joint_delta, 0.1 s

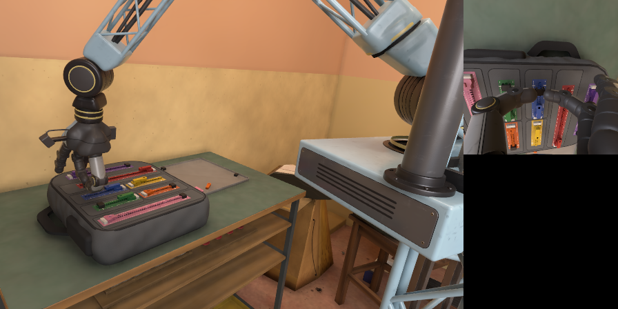R joints -56 48 2 94 -12 32 46, 489 619 838, 14 6 -99, 93 35 15, 10, tips 0 -19 157, 30 106 170, 0 15 160, -30 105 171. Torso joints 501. Base. Camera -306 629 1184, 85 -44 -30, -43 -90 9

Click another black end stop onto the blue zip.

R495506493502498489508490t500501500i500501500m500497499r500500500 B500500500
